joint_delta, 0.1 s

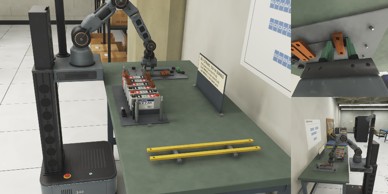R joints -2 41 110 0 29 93, 484 16 31, -1 0 -100, -100 1 1, 36. Torso joints 579. Base. Camera 55 -1826 739, 20 88 -42, 98 -20 4

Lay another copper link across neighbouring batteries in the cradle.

R500503500500497500496 B500500500
